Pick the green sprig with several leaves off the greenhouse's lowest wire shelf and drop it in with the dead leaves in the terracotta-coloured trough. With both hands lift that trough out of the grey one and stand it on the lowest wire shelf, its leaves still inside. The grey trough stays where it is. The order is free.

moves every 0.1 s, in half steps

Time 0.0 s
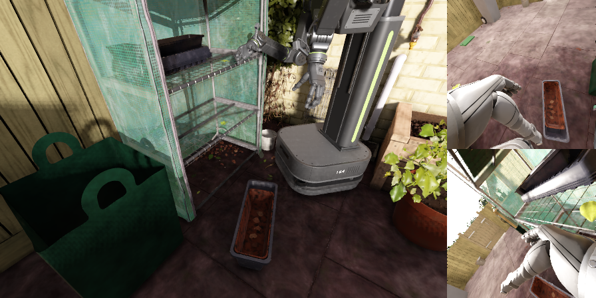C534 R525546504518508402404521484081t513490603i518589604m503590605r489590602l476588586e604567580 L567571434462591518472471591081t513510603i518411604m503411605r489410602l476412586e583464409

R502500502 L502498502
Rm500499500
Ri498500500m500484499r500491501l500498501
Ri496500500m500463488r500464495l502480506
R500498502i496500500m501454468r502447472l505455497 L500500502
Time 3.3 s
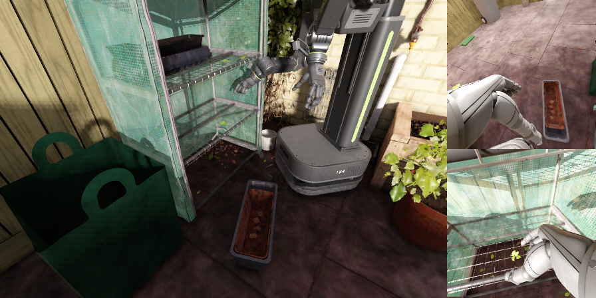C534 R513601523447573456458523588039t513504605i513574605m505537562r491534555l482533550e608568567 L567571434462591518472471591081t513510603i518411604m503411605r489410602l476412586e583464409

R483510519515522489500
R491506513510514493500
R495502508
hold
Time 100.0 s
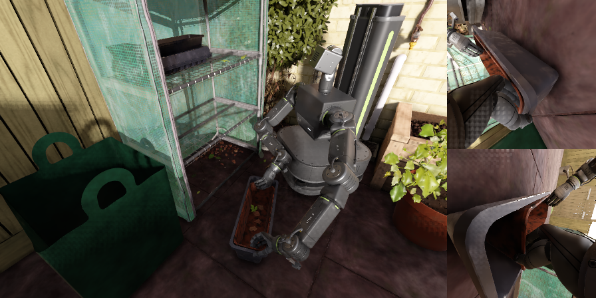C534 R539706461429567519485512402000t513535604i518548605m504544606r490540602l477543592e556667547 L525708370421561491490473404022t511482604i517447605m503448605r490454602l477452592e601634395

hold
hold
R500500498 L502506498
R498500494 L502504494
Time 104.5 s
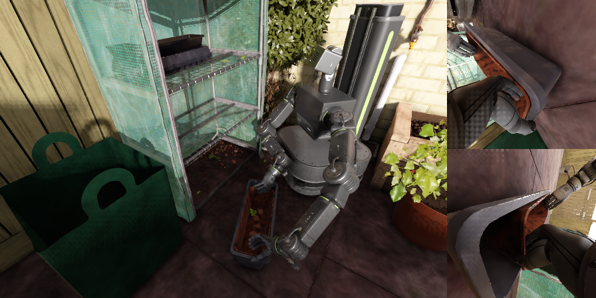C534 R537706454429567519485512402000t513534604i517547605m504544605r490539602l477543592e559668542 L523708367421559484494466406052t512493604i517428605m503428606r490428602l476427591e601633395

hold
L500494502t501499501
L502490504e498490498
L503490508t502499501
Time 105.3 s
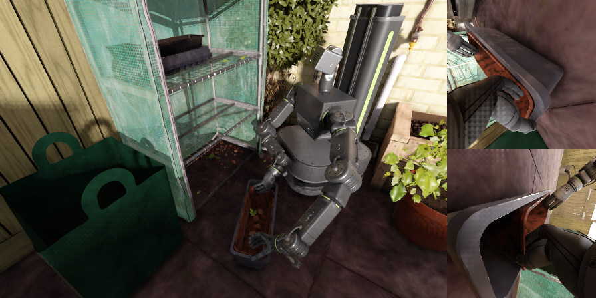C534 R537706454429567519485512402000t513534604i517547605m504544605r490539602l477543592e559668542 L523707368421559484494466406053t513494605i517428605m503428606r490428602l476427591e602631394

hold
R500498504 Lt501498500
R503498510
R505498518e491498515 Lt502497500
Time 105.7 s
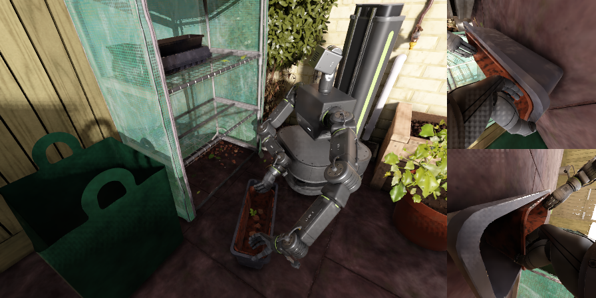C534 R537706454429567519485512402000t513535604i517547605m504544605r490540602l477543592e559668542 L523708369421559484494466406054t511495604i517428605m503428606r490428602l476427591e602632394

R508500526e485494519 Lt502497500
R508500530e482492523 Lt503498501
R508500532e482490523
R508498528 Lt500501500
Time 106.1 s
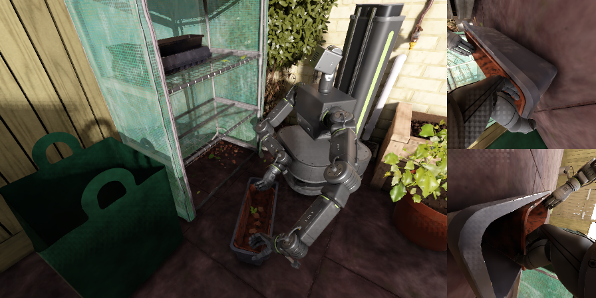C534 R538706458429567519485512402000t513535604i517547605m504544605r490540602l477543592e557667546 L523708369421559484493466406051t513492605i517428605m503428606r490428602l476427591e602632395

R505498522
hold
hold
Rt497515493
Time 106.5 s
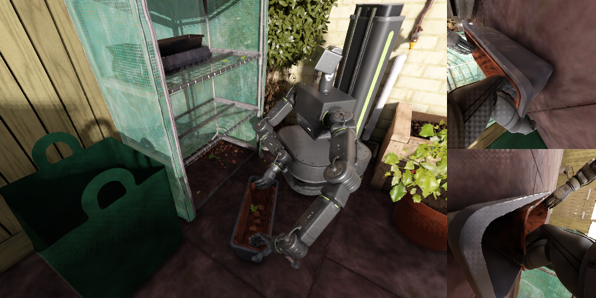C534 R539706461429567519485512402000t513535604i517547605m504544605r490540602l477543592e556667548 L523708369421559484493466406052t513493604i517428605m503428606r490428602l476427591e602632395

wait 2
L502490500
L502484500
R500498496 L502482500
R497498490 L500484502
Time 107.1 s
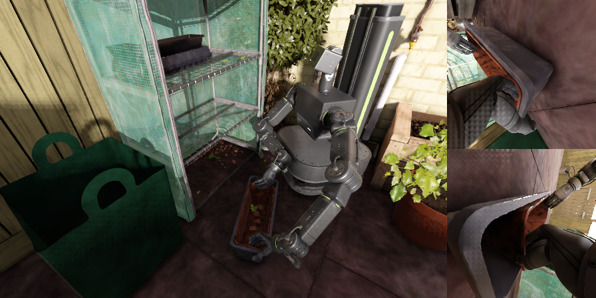C534 R539706461429567519485512402000t513535604i517547605m504544605r490539602l477543592e556667548 L523706368421559484494466406052t513493604i517428605m503428606r490428602l476427591e603631394

R495498480
R492498470e514504475
R492498464e520508471 L500498502
R492498464e522510470
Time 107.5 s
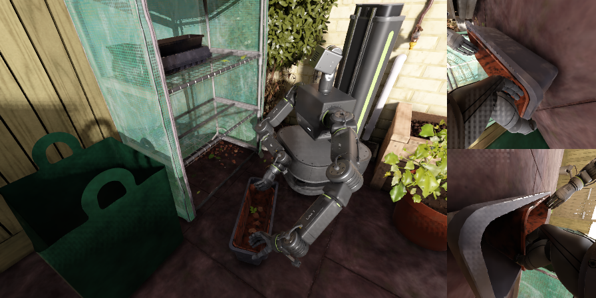C534 R538706457429567520485512402000t513534604i517547604m504544605r490539602l477543592e557667544 L523706369421559484493466406052t513493604i517428605m503428606r490428602l476427591e603630394

R494498470 L500500502
R495500478
R497498486 L500502502
L500506502
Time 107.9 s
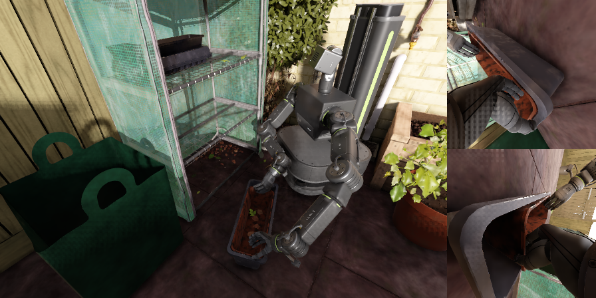C534 R537706453429568520485512402000t513534604i517547605m504544605r490539602l477543592e559668541 L523706369421559484494466406052t513493604i517428605m503428606r490428602l476427591e603630394

L502508502
L502508502
L502506500
L500506500
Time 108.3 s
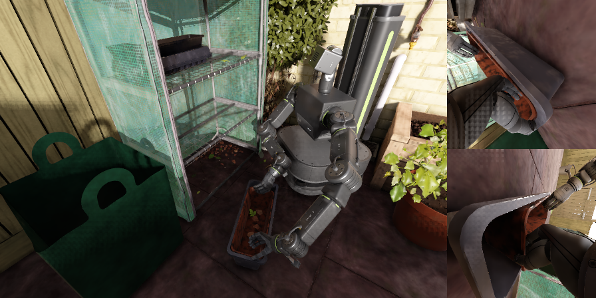C534 R537706453429567519485512402000t513534604i517547605m504544605r490539602l477543592e559668540 L523707369421559484494466406052t512493604i517429605m503428606r490428602l476427591e602631394

Li501500500
hold
hold
L498496502t501499501
L494490502t502499501
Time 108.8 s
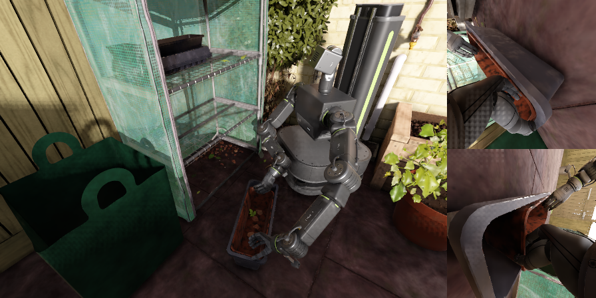C534 R537706453429567519485512402000t513535604i517547605m504544605r490539602l477543592e559668540 L523707369421559484494466406053t512494604i517429605m503428606r490428602l476427591e602632394

L486488507
R500498500 L479490509
L479496509
L484502507t500500499
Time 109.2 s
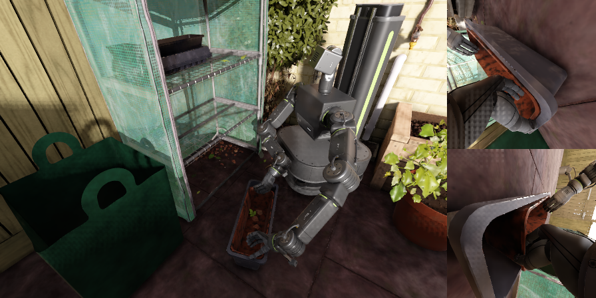C534 R537706453429567519485512402000t513535604i517547605m504544605r490539602l477543592e559668540 L521706370421559484493466406052t513493605i518429605m503428606r490428602l476427591e600632395

L490506505
L496508502t499500500
hold
L500504500
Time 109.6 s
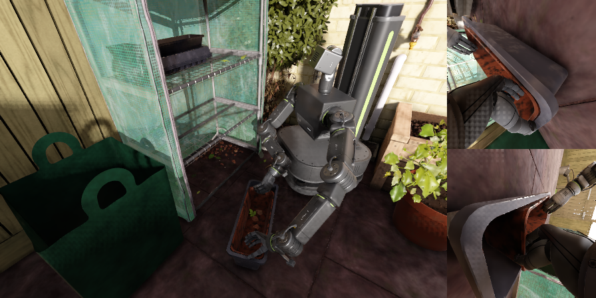C534 R537706452429567519485512402000t513535604i517547605m504544605r490539602l477543592e559668540 L519708370421559484494466406053t511494604i518429605m503428606r490428602l476427591e599633396

hold
hold
Lt503498500
L500500502
Lt504498500
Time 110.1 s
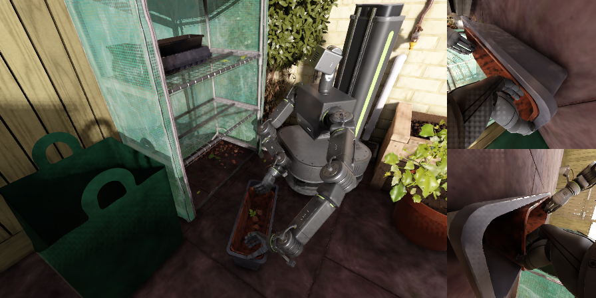C534 R537706452429567519485512402000t513535604i517547605m504544605r490539602l477543592e559668540 L519708370420558484494465406053t510494604i518429605m503428606r490428602l476427591e599633396

hold
L500502502t504497500
L500504502t505497500
hold
R500500504
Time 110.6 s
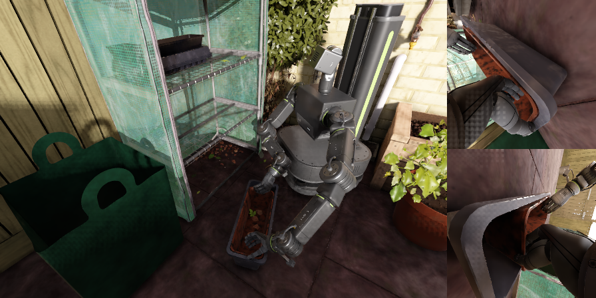C534 R537706452429567519485512402000t513535604i517547605m504544605r490539602l477543592e559668540 L519708370420558484494465406053t510494604i518429605m503428606r490428602l476427591e599633396

R502500506 Lt506496501
R503500508 Lt507496501
R503500510 Lt507495501
R503498510 Lt508495501
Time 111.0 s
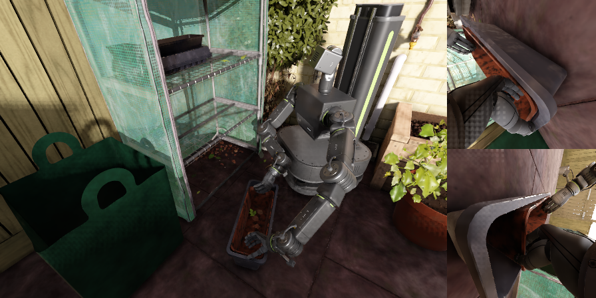C534 R537706453429567519485512402000t513535604i517547605m504544605r490539602l477543592e559668541 L519708370420558483494465407053t510494604i518429605m503428606r490428602l476427591e599633396

R503498510 L500504502
Lt509495501
Lt509494500
R500500502 Lt510494500
hold
Lt511494500
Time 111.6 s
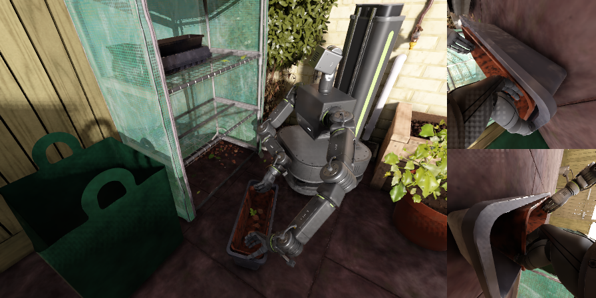C534 R537706454429567519485512402000t513535604i517547605m504544605r490539602l477543592e559668542 L519708370420558483494465407053t510494604i518429605m503428606r490428602l476427591e599633396

hold
R503500508 Lt512493500
R505500514
R507500522
R510498525e487494521 Lt512492500
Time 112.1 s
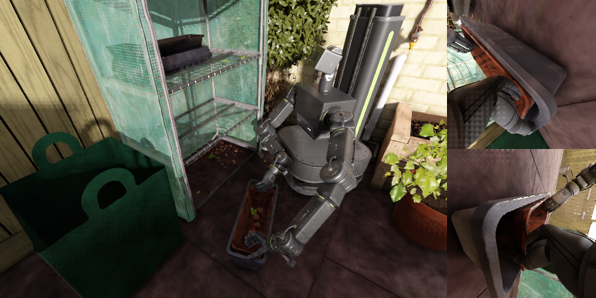C534 R538706456429568519485512402000t513535604i517547605m504544605r490539602l477543592e559669544 L519708370420558483494465407053t511494604i518429605m503428606r490428602l476427591e599633396

R508498526e481488519 Lt513492500
R507498522e481484515 L502502502t508493501i500503500m500503500r500503500l501504500
R505500516e487490509 L502494504t503490500i500509500m500509499r500508500l501510500
L502486506506502498500t502487500i500512500m500512499r500512500l500511500
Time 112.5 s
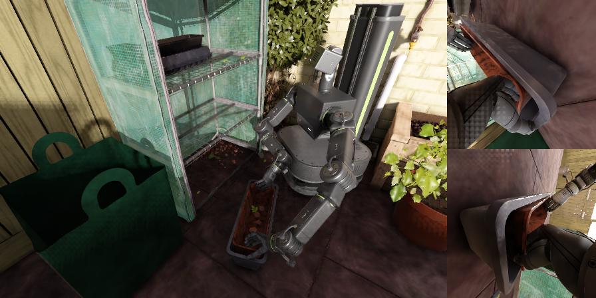C534 R539706460429568519485512402000t513535604i517547605m504544605r490539602l477543592e556667546 L519708370420558483494465407045t510492604i518434605m503434605r490434602l477434592e599633396

Rt497514494 L503482510508504497500t502488500i500505500m500505500r500505500l500506500
L505482512510508499500t502490500i500505500m500504500r500505500l500503500
L505492510508508499500t502498500m500501500
R500498500 L503500508508508501500t501493499i499508499m500505500
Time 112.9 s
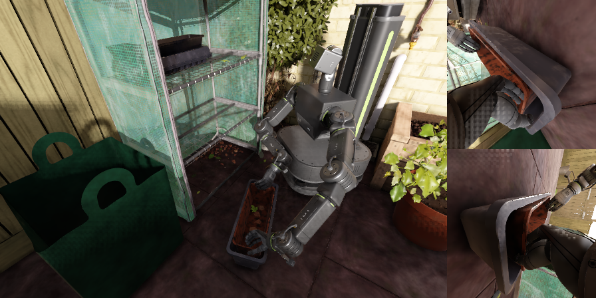C534 R539706460429568519485512402000t513535604i517547605m504544605r490539602l477543592e556667547 L520706371420559489490469405029t513482604i518441605m503440605r490440602l477439591e599632396

L502510506t501485496i499510498m500507499l500501500
L500514504502502500500t500499500i499500500m500501500
L500514502i500495501
L500512502
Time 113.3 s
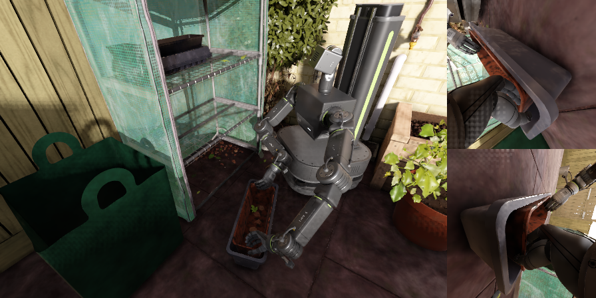C534 R539706460429568519485512402000t513535604i517547605m504544605r490539602l477543592e556667547 L520708372420560491489471405023t513478604i517443605m503442605r490441602l477439592e597635398

L500508502
hold
L502500500
Lt500497500i500503500m500502500r500503500l500503500
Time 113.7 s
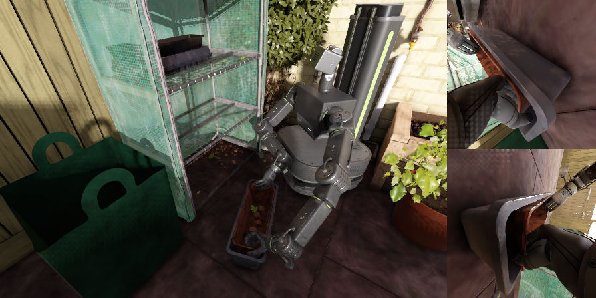C534 R539706460429568519485512402000t513535604i517547605m504544605r490539602l477543592e556667547 L520709372420560491489471405026t513480604i517442605m503442605r490441602l477439592e596637398

Lt500495500i500505500m500504500r500505500l500505500
Li500505500m500505500r500505500l500505500
Lt500496500i500505500m500505500r500506500l500505500
Lt500497500i500506500m500505500r500506500l500505500
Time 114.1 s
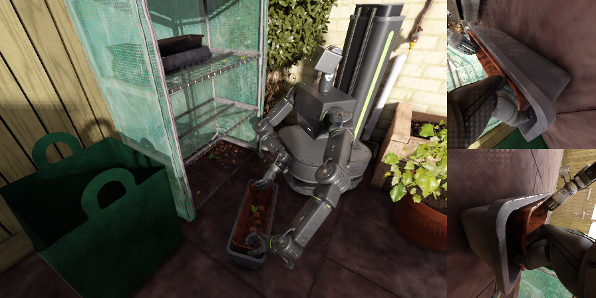C534 R539706460429568519485512402000t513535604i517547605m504544605r490539602l477543592e556667547 L520709372420560491489471405015t513474604i517447606m503447605r490448602l477446592e596637398

Lt500496500i501500500m500505500r500506500l500505500
Lt500496500m500505500r500506500l500505500
Lt500496500m500505500r500506500l500505500
Lt500496500m500500499r500506500l500505500
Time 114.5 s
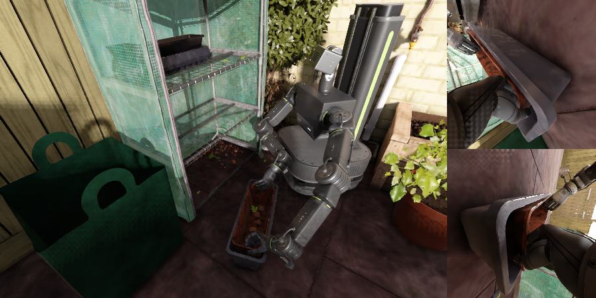C534 R539706460429568519485512402000t513535604i517547605m504544605r490539602l477543592e556667547 L520709372420560491489471405009t513470604i518446606m503451606r489455603l477452592e596637398

Lt500496500m500500499l500505500
Lt500494498i499506499m500504499r500500499l500501500
Lt501487495i499510497m500507498
Lt502481492i499513496m501508497
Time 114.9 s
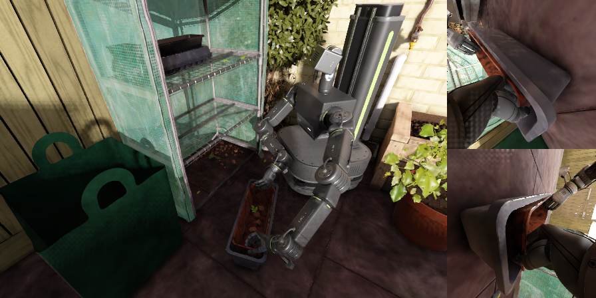C534 R539706460429568519485512402000t513535604i517547605m504544605r490539602l477543592e556667547 L520709372420560491489471405005t513467604i517448605m503451606r489455602l477454592e596637398

Lt501486494i500510497r501503499
Lt500491496i500508497m501507497r500502499
hold
hold
Li499507498
L500500500
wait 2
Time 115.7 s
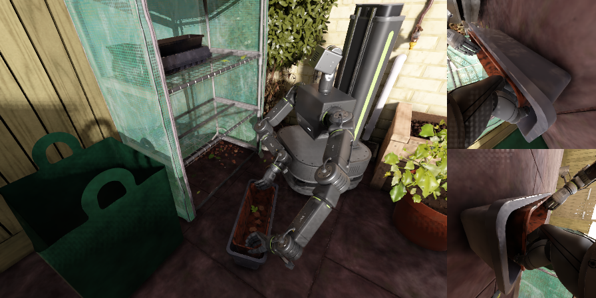C534 R539706460429568519485512402000t513535604i517547605m504544605r490539602l477543592e556667547 L520709372420560492488471405005t514467603i517449605m503451605r489457601l477454592e596637398

Lt499488496i500508497m500507497
Lt500486495i500509497
Lt500484494i500510497m501508497
hold
Lt500485494
Li499510496r501501500
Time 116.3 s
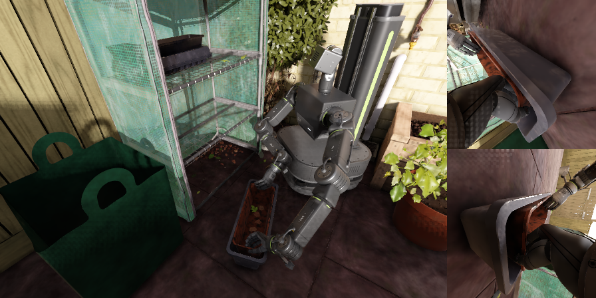C534 R539706460429568519485512402000t513535604i517547605m504544605r490539602l477543592e556667547 L520709372420560492488472405004t513467603i517449605m504451606r490457602l477454592e596637399

hold
L500496500
Rt498514494 L500492500
R500494500 L498484500t499488496i500508498
R500488500e504504500 L498474500t499491497i500506498m500507497
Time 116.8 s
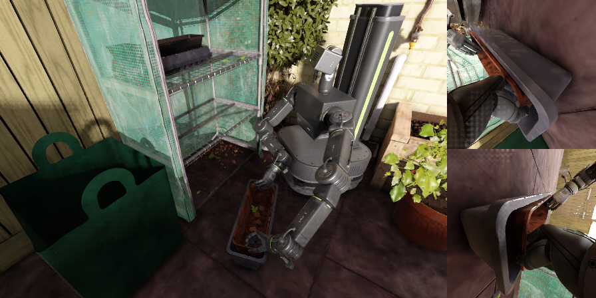C534 R539706460429568519485512402000t513535604i517547605m504544605r490539602l477543592e556667547 L520708372420560492488471405005t513467603i517449605m504451606r490457602l477454592e596636398

R500478500e504504500 L500464500
R502468500 L500456500
R502462500 L500452500
R504458498e465452488 L500452500t499489496
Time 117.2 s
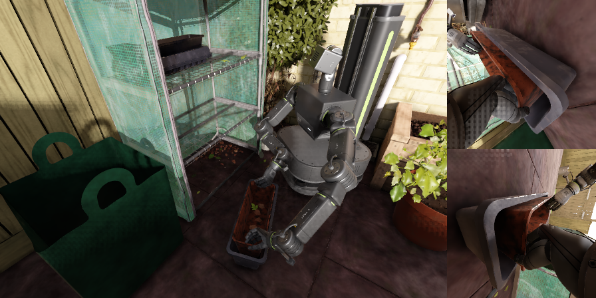C534 R539702460429568519485512402000t513535604i517547605m504544605r490539602l477543592e556667547 L520703372420560492488471405005t513467603i517449605m504451606r490457602l477454592e599631396

R502464500e447422482 L500460500t500487495i500508497m500508496
R500476502e453426483 Lt500485494i500509497
L502486502
Lr500502499
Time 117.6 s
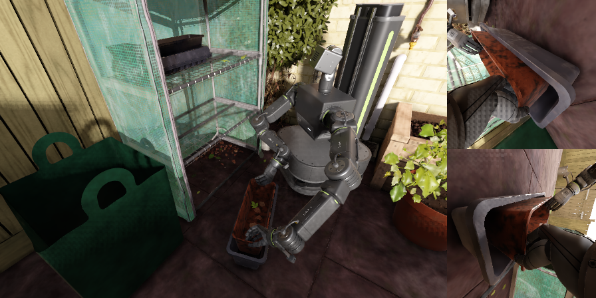C534 R539698460429567519485512402000t513535604i517547605m504544605r490539601l477543592e549657545 L520698372420560492488471405004t513467603i518449605m503452605r490457602l477454592e601628394

hold
hold
R500500500 L498498500
hold
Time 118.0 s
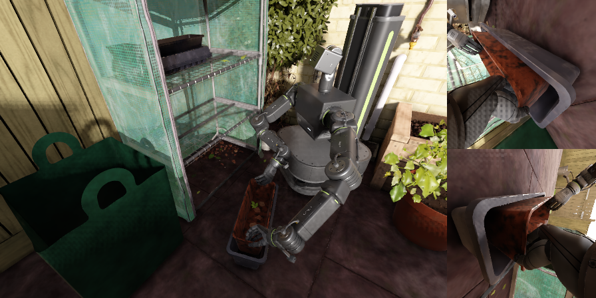C534 R539698460429568519485512402000t513535604i517547605m504544605r490539601l477543592e549656545 L520698372420560492488471405004t513467603i518449605m503452605r490457602l477454592e601628394

Re504492498 L500500500e488498507
Re508484499 Le485494509
Re510476499 L500498500e479490513
Re512474499 Le479492515
